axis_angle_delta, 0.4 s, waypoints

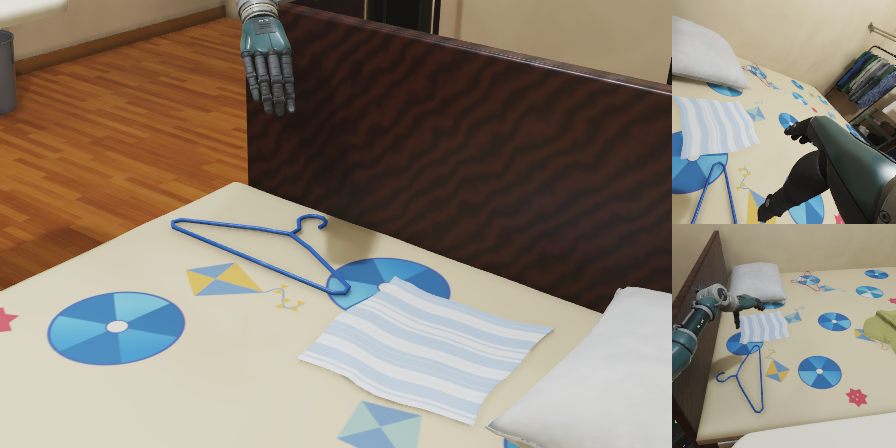R 499 -308 294, 26 9 -96, 97 2 26, 96, tips 15 -12 123, 21 106 124, 4 106 125, -13 107 122, -28 104 102. Camera 1916 -429 805, -88 13 -46, 14 99 2

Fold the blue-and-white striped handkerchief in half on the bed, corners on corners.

position: 3.0 0.2 -3.6; rotation: -0.20 -0.77 0.61 7.0; index: 0.0 0.0 0.0; ring: 0.0 0.0 0.0
